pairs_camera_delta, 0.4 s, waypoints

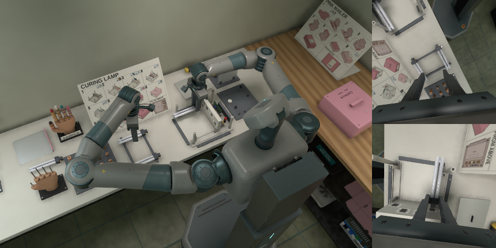R 51 -92 1753, -4 57 82, -46 -74 49, 31. L -231 40 1513, -4 57 82, 13 82 -56, 60. Base. Camera 1464, 4 -57 -82

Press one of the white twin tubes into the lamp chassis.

R: position x=+5 y=+3 z=+9 rotation rx=+0.0 ry=-0.1 rz=+0.1 grip=-31 | L: position x=+0 y=+0 z=+0 | base forward=+0 left=+0 turn_left=+0.0
